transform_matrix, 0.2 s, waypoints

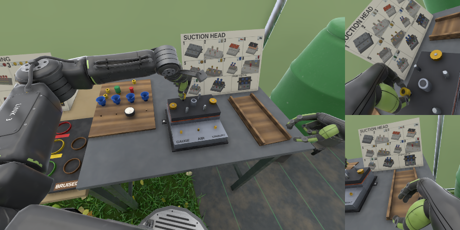R 445 -351 105, -4 72 -70, 100 8 2, 37, tips 15 21 124, 23 73 125, 7 73 125, -10 40 66, -21 39 59. L 552 49 118, 0 0 -100, -95 32 0, 5, tips 15 -34 124, 15 -61 125, 7 -45 63, -10 -43 56, -22 -41 51. Base. Head 10 49. Camera 99 12 510, 65 12 -75, 18 -98 0
right matrix: -0.072 0.996 -0.044 0.445 0.694 0.081 0.715 -0.351 0.716 0.021 -0.697 0.105; gripper: 0.037; thumb: 0.015 0.021 0.124; index: 0.023 0.073 0.125; middle: 0.007 0.073 0.125; ring: -0.010 0.040 0.066; little: -0.021 0.039 0.059
left matrix: -0.316 -0.949 -0.001 0.552 -0.949 0.316 0.003 0.049 -0.003 0.002 -1.000 0.118; gripper: 0.005; thumb: 0.015 -0.034 0.124; index: 0.015 -0.061 0.125; middle: 0.007 -0.045 0.063; ring: -0.010 -0.043 0.056; little: -0.022 -0.041 0.051
base: 0.000 0.000 0.000
head: 0.180 0.853

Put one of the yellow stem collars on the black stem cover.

right little: -0.022 0.039 0.059
left matrix: -0.316 -0.949 -0.001 0.552 -0.949 0.316 0.003 0.049 -0.002 0.002 -1.000 0.113; gripper: 0.000; thumb: 0.018 -0.049 0.119; index: 0.018 -0.048 0.120; ring: -0.011 -0.042 0.056; little: -0.021 -0.041 0.052
